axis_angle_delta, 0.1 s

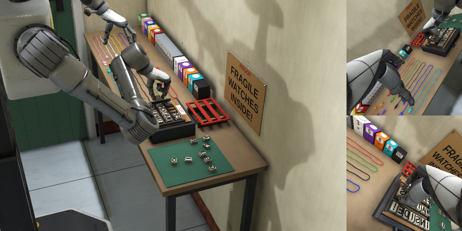R 513 90 103, -7 0 -100, 100 0 -7, 10, tips 16 33 134, 17 70 135, 7 48 68, -11 47 60. L 425 360 238, 0 0 -100, -91 42 0, 104, tips 9 10 133, 25 -112 135, 6 -113 135, -11 -113 131. Base. Camera 37 -1388 1048, 29 78 -56, 94 -34 0

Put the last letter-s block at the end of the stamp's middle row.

right position: 0.0 -0.2 -1.1; rotation: 0.21 0.98 0.00 0.5; gripper: 0.0; thumb: 0.0 0.8 -0.2; index: 0.1 -0.7 -0.2; middle: 0.0 0.0 0.0; ring: -0.1 0.0 0.0
left rotation: 1.00 0.03 0.05 0.1
base: 0.0 0.0 0.0
